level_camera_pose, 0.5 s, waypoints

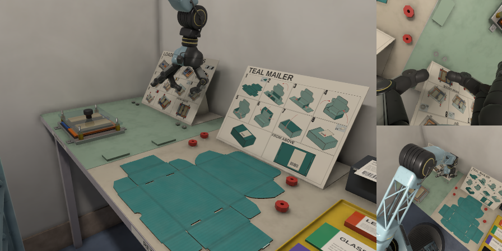R -10 276 1075, -9 100 4, -92 -10 37, 36, tips 0 -34 158, 30 125 157, 0 26 160, -30 125 157. Base. Camera 435, 0 37 93, 100 -1 0
R497569519491600504408490537036t500500500i500500500m500500500r500500500 B500500500

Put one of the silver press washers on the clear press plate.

R497599519491600504408491538031t500506500i500501500m500500499
